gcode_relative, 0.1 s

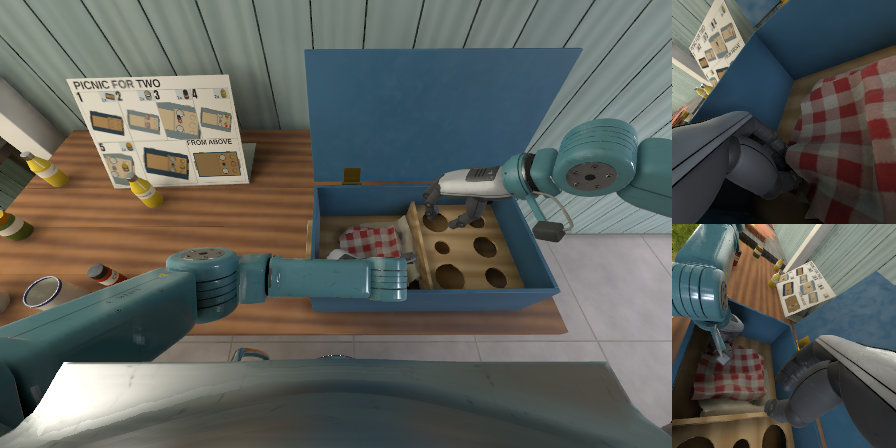R 386 -205 222, 0 0 -100, 58 82 0, 24, tips 15 27 124, 21 67 126, 4 66 125. L 345 -18 24, -2 -1 -100, -68 -74 2, 12, tips 15 -33 124, 21 -59 125, 4 -61 125. Base. Head 0 57. Camera 113 0 628, 54 0 -84, 0 -100 0

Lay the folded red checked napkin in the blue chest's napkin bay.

T1 G91 G1 X0.0 Y0.0 Z0.0 A0.0 B0.0 C0.0 S24.5
T2 G91 G1 X2.2 Y0.2 Z10.4 A0.1 B-0.1 C-1.3 S23.5
